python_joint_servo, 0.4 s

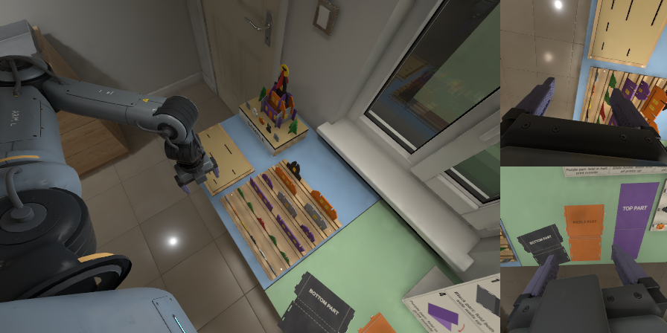R joints -35 129 9 125 -46 9 143, 371 -385 262, 0 0 -100, 0 -100 0, 94. L joints 62 83 -80 138 -80 -15 43, 271 354 212, 0 0 -100, 98 -17 0, 94. Torso joints 560. Base. Head 47 63. Camera 203 47 848, 31 34 -89, 74 -68 0
right.servo_j([-0.613, 2.249, 0.149, 2.174, -0.807, 0.155, 2.504])
right.gripper.move(0.094)
left.servo_j([1.090, 1.453, -1.399, 2.408, -1.401, -0.266, 0.755])
left.gripper.move(0.094)
torso.move(0.560)
base.move(0.000, 0.000, 0.000)
head.move(0.828, 1.098)

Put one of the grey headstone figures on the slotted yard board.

right.servo_j([-0.604, 2.249, 0.148, 2.176, -0.810, 0.160, 2.504])
left.servo_j([1.090, 1.454, -1.390, 2.413, -1.409, -0.259, 0.758])
torso.move(0.549)
head.move(0.827, 1.098)
